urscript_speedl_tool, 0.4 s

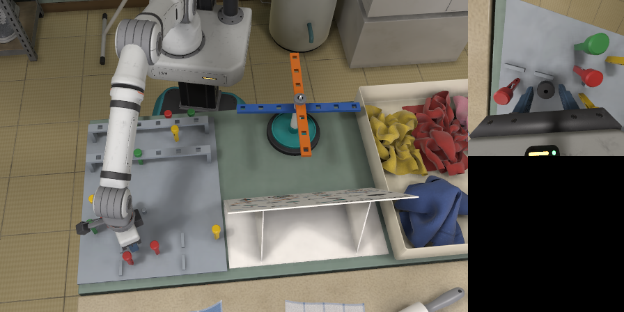R -258 1175 435, -1 100 0, -44 0 90, 51. Camera 1208, 1 87 50, 100 -1 0

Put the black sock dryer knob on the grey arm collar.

speedl(in_tool([0.000, 0.000, 0.019, 0.00, 0.00, 0.00]), a=5)
rq_move(136)
